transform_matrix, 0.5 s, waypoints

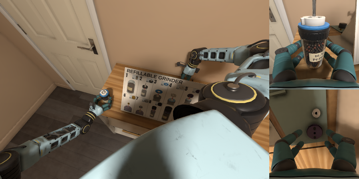R 305 -620 949, 0 1 -100, 49 -87 0, 60, tips 19 -38 131, 19 38 131, -19 38 131, -19 -38 131. L 496 -75 929, 48 -86 -17, -88 -48 0, 49, tips 18 32 131, 19 -33 131, -19 -34 131, -19 33 131. Base. Head -35 57. Camera 110 -42 1555, 45 -31 -84, -57 -82 0
right matrix: 0.873 0.489 -0.001 0.305 0.488 -0.873 0.005 -0.620 0.002 -0.005 -1.000 0.949; gripper: 0.060; thumb: 0.019 -0.038 0.131; index: 0.019 0.038 0.131; middle: -0.019 0.038 0.131; ring: -0.019 -0.038 0.131
left matrix: 0.083 -0.875 0.476 0.496 -0.152 -0.483 -0.862 -0.075 0.985 -0.001 -0.173 0.929; gripper: 0.049; thumb: 0.018 0.032 0.131; index: 0.019 -0.033 0.131; middle: -0.019 -0.034 0.131; ring: -0.019 0.033 0.131
base: 0.000 0.000 0.000
head: -0.605 0.992

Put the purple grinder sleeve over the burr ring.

right matrix: 0.873 0.488 -0.001 0.306 0.488 -0.873 -0.003 -0.621 -0.002 0.002 -1.000 0.906; index: 0.019 0.038 0.130; ring: -0.019 -0.039 0.131
left matrix: 0.083 -0.876 0.474 0.495 -0.150 -0.482 -0.863 -0.076 0.985 0.000 -0.172 0.927; gripper: 0.034; thumb: 0.018 0.001 0.121; index: 0.018 0.017 0.103; middle: -0.020 0.017 0.104; ring: -0.020 -0.017 0.104
head: -0.603 0.991
